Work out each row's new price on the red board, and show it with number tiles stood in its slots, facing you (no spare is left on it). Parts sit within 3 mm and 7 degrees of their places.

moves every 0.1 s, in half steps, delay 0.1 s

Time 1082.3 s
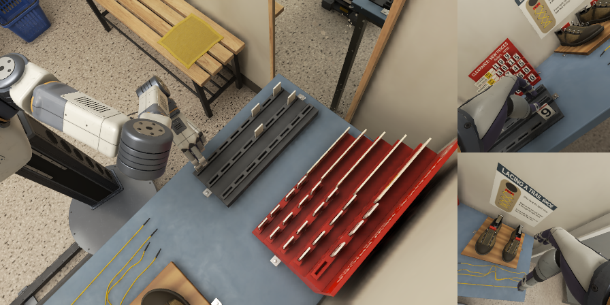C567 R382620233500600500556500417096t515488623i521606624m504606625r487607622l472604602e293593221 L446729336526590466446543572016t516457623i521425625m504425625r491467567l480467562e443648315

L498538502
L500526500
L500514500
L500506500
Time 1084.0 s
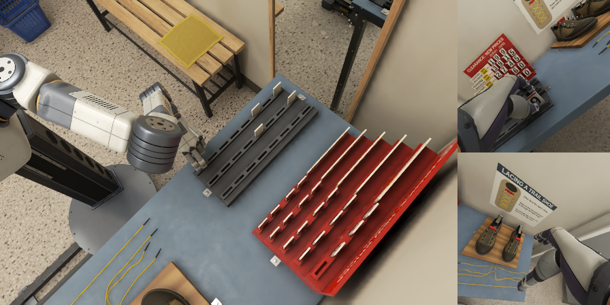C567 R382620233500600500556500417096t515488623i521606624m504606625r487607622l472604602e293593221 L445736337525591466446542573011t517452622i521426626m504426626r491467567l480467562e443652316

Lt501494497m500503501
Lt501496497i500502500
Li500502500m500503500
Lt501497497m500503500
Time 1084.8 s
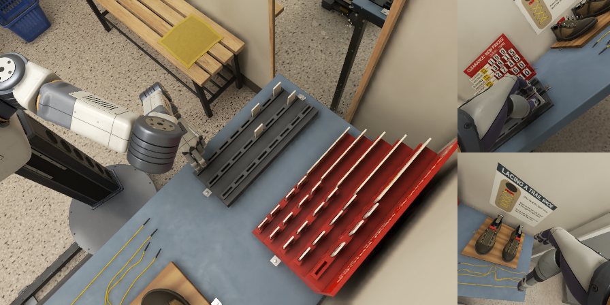C567 R382620233500600500556500417096t515488623i521606624m504606625r487607622l472604602e293593221 L445736337525591466446542573000t519442615i523428627m503432627r491467567l480467562e443652316

Lm500503500
L500498500
L500488500
L500476498
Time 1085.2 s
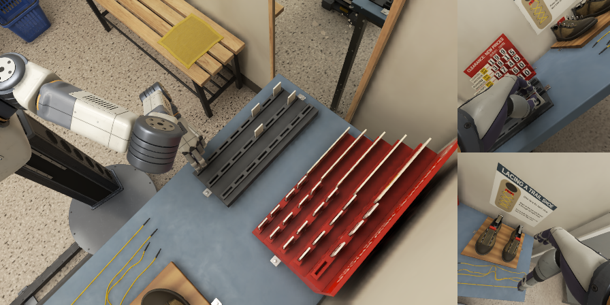C567 R382620233500600500556500417096t515488623i521606624m504606625r487607622l472604602e293593221 L445735337525591466446542573000t519440614i523428627m503432628r491467567l480467562e443652316

L506464494
L513454487e495454486
L531446471
L548442454
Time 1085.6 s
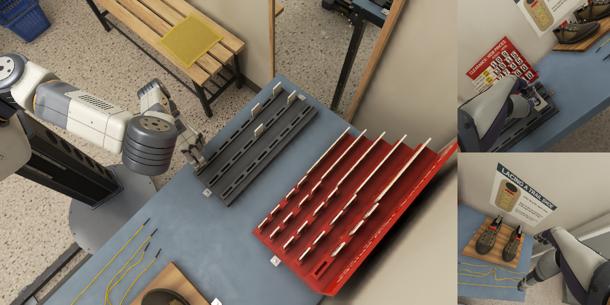C567 R382620233500600500556500417096t515488623i521606624m504606625r487607622l472604602e293593221 L446729335525591466446542573000t519440614i523428627m503432628r491467567l480467562e442646313

L559442443
L563442437e460410458
L565444437e458414464
L567446437e454426466
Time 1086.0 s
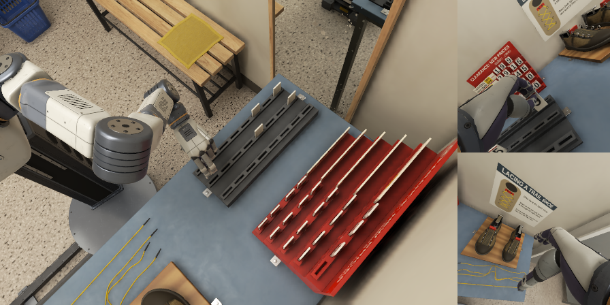C567 R382621233500600500556500417096t515488623i521606624m504606625r487607622l472604602e293593221 L458717324525591466446542573000t519440614i523428627m503432628r491467567l480467562e436628304

L567448437e455438470
L567450435e457446474
L569450433e461454480
L567454433e465464484
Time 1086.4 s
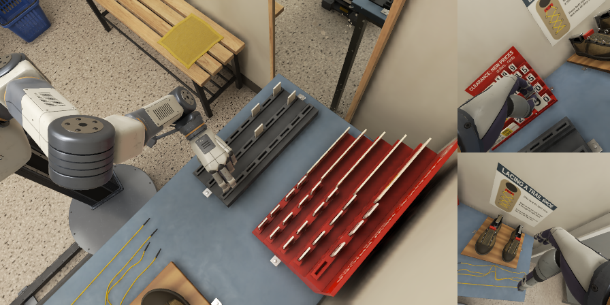C567 R382620233500600500556500417096t515488623i521606624m504606625r487607622l472604602e293593221 L474704309525591466446542573000t519440614i523428627m503432628r491467567l480467562e425612297

L569454433e469470485
L569454433e475478489
L571456433e480482491
L571458431e488492495
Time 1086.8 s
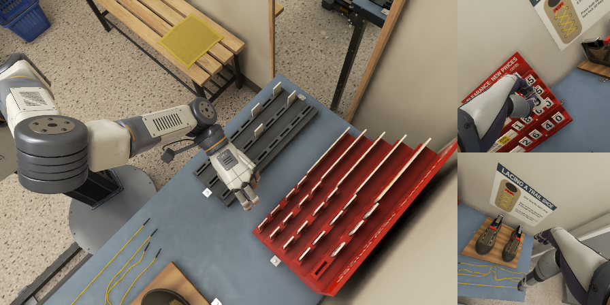C567 R382620233500600500556500417096t515488623i521606624m504606625r487607622l472604602e293593221 L488695295525591466446542573000t519440614i523428627m503432628r491467567l480467562e419607295

L573460431e494498496
L573462431e500502498
L573466431e508510502
L573470431e514516503
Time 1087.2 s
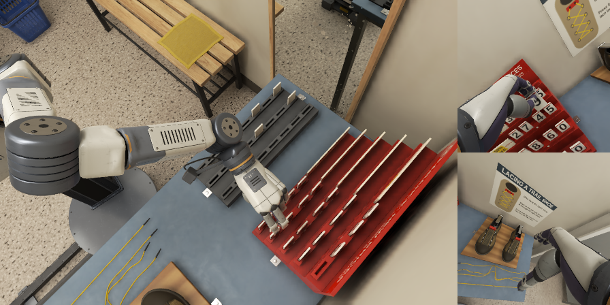C567 R382620233500600500556500417096t515488623i521606624m504606625r487607622l472604602e293593221 L504686280525591466446542573000t519440614i523428627m503432628r491467567l480467562e419607295

L571478431e520526505
L569484433e524532507
L554496448
L540506464
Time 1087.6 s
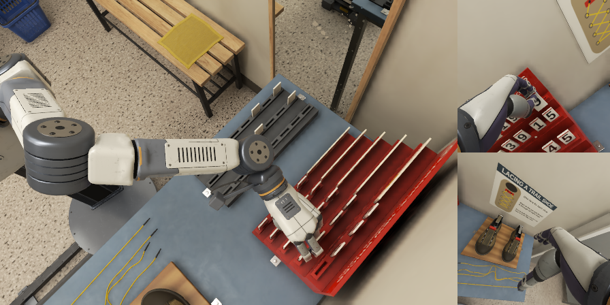C567 R382620233500600500556500417096t515488623i521606624m504606625r487607622l472604602e293593221 L518682266525591466446542573000t519440614i523428627m503432628r491467567l480467562e424613296

L525512479
L514514489
hold
hold
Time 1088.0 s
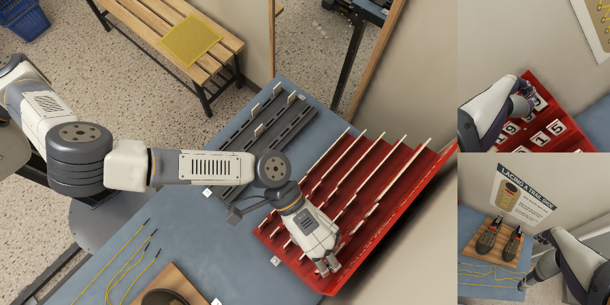C567 R382620233500600500556500417096t515488623i521606624m504606625r487607622l472604602e293593221 L523684261525591466446542573000t519440614i523428627m503432628r491467567l480467562e427618296

hold
hold
L500504500500498498500
L498508500498498496500
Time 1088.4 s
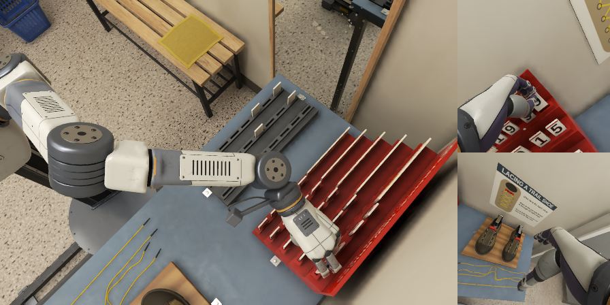C567 R382620233500600500556500417096t515488623i521606624m504606625r487607622l472604602e293593221 L523684262526591466446543572000t519440614i523428627m503432628r491467567l480467562e426618296

L498512498498498496500
L498510498
L500510498
L500510500
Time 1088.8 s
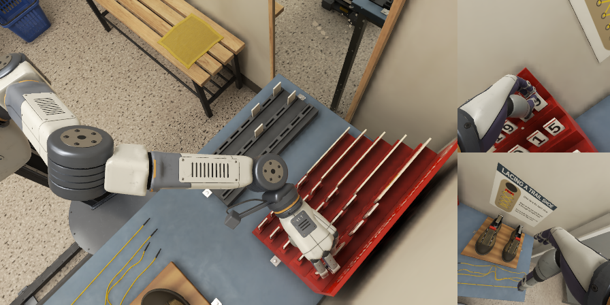C567 R382620233500600500556500417096t515488623i521606624m504606625r487607622l472604602e293593221 L523686261528590466446544572000t519440614i523428627m503432628r491467567l480467562e426619295

L500512502
L500512500
L500510500
L500508500e504500504
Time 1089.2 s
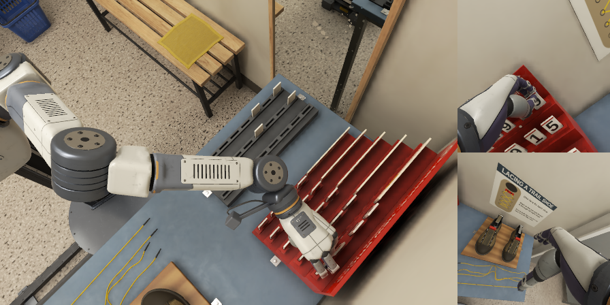C567 R382620233500600500556500417096t515488623i521606624m504606625r487607622l472604602e293593221 L523688261528590466446544571000t519440614i523428627m503432628r491467567l480467562e426621295

L500506500
L500504500
hold
hold
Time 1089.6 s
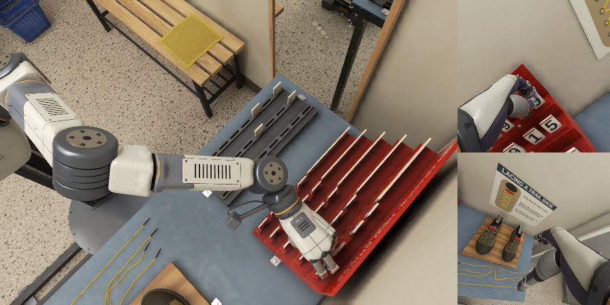C567 R382620233500600500556500417096t515488623i521606624m504606625r487607622l472604602e293593221 L523689261528590466446544571000t519440614i523427627m503432628r491467567l480467562e427621296

hold
Lt498511506i498498499m500497500
Lt499511506
Lt499512506i498498499
Lt499510504i499498499m500497499
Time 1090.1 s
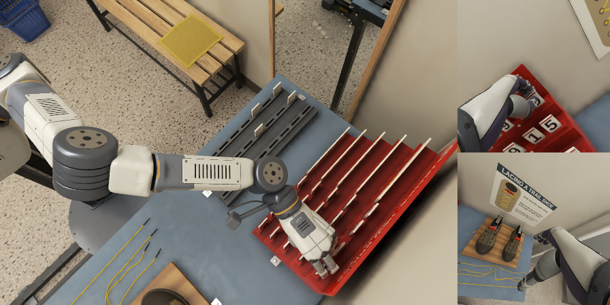C567 R382620233500600500556500417096t515488623i521606624m504606625r487607622l472604602e293593221 L523690261528590466446544572006t518448618i521426626m503429628r491467567l480467562e427621296

Lt498506503m501497499
hold
Lt499502502i501500500m501497499
hold
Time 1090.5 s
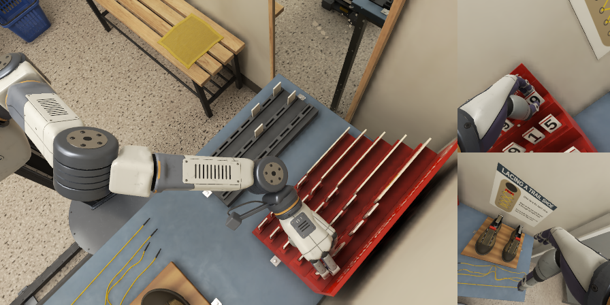C567 R382620233500600500556500417096t515488623i521606624m504606625r487607622l472604602e293593221 L523689261528590466446544572015t516455622i520424625m504426627r491467567l480467562e427621296

hold
Lm500500499
L500492500
L500480500
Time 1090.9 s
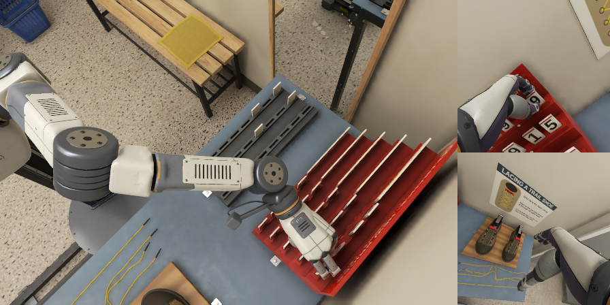C567 R382620233500600500556500417096t515488623i521606624m504606625r487607622l472604602e293593221 L523689261528590466446544572017t516456623i521424625m504425626r491467567l480467562e427621296

L496464502
L492448506
L481442517e480450503
L464452536e472442501
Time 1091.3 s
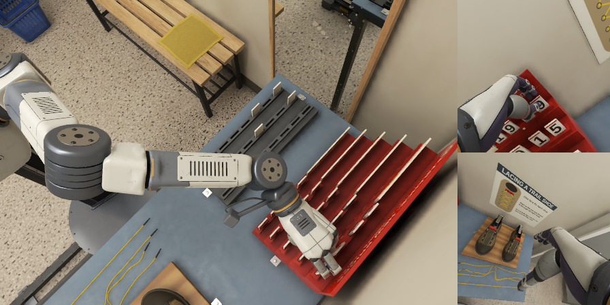C567 R382620233500600500556500417096t515488623i521606624m504606625r487607622l472604602e293593221 L522681262528590466446544572017t516456623i521424625m504425625r491467567l480467562e424614295

L458468542e472450499
L465484534
L481494519
L494500506
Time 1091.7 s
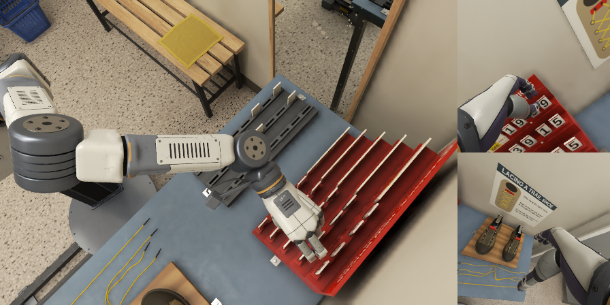C567 R382620233500600500556500417096t515488623i521606624m504606625r487607622l472604602e293593221 L514675270528590466446544571017t516456623i521424625m504425625r491467567l480467562e419606295

hold
hold
hold
L492500506t499528501i500498500m500497500r498487538l499492529
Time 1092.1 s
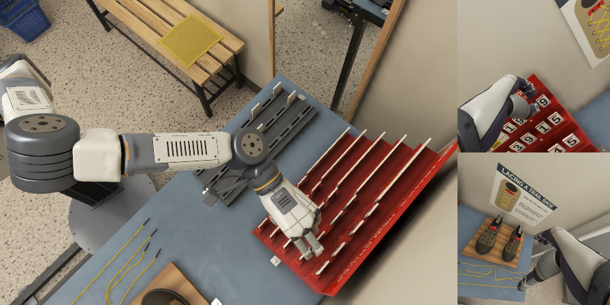C567 R382620233500600500556500417096t515488623i521606624m504606625r487607622l472604602e293593221 L514675270528590466446544572017t516456623i521424625m504425625r491467567l480467562e419606295

L487500513t500534502i500486500m500485500r497451554l495467547
L477500523t499547500i500475500m500476500r494432548l491432537
L467500532t500534499i500476500m500478501r498443521l492440515e486480503
L458500540m500482500r501471502l498464496e484474505
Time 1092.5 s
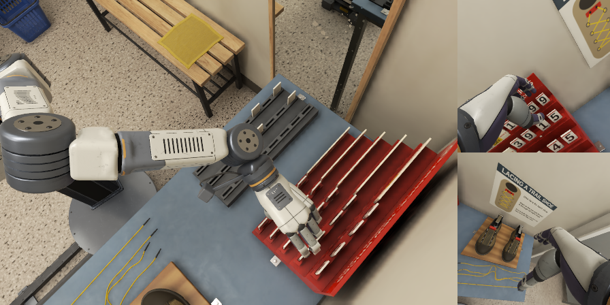C567 R382620233500600500556500417096t515488623i521606624m504606625r487607622l472604602e293593221 L510675273528590466446544571074t515495625i521406626m504407626r486416623l473420610e417603295

L452500544t500511498i500493498r502488499l500487494e482474503
L448500550r501491499l500493496e482476501
L446500550m500498499r500494499e484478503
L448500550e486478505
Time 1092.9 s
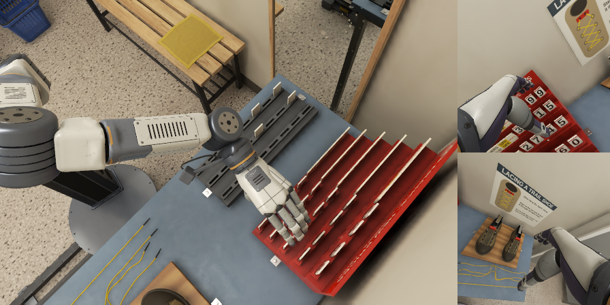C567 R382620233500600500556500417096t515488623i521606624m504606625r487607622l472604602e293593221 L500675283528590466446545571096t515512623i521395624m504394626r488395622l472398604e413598295

L452500548e488480507
L456502544e492484508
L462500536e494486508
L473500527
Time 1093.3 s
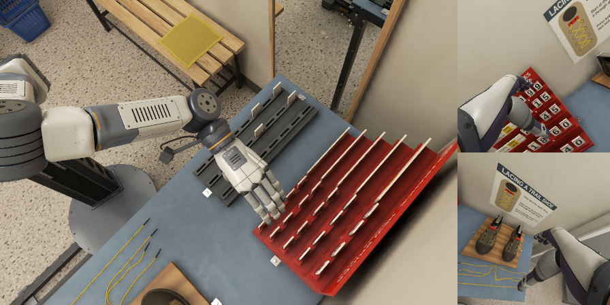C567 R382620233500600500556500417096t515488623i521606624m504606625r487607622l472604602e293593221 L490675293528590466446545571096t515512623i522395624m504394625r488393621l472398604e411594297

L483500517
L492502508
hold
hold
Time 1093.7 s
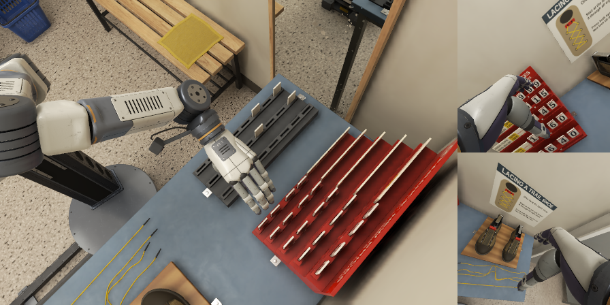C567 R382620233500600500556500417096t515488623i521606624m504606625r487607622l472604602e293593221 L487675296528590466446544571096t515512623i522395624m504394625r488393621l472398604e411594297

hold
hold
hold
hold
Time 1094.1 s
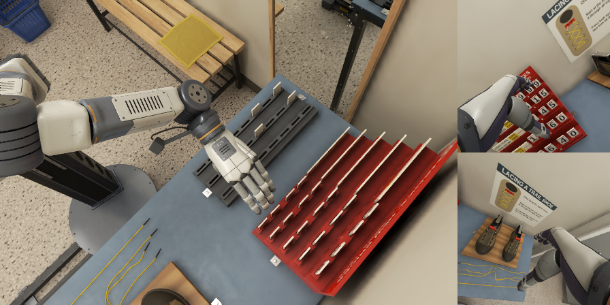C567 R382620233500600500556500417096t515488623i521606624m504606625r487607622l472604602e293593221 L487675296528590466446544571096t515512623i522395624m504394625r488393621l472398604e411594297

hold
hold
hold
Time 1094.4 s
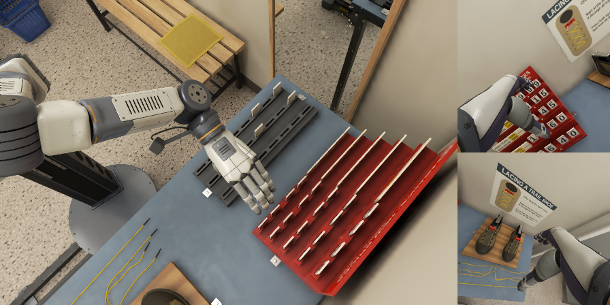C567 R382620233500600500556500417096t515488623i521606624m504606625r487607622l472604602e293593221 L487675296528590466446544571096t515512623i522395624m504394625r488393621l472398604e411594297

hold
hold
hold
hold
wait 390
done
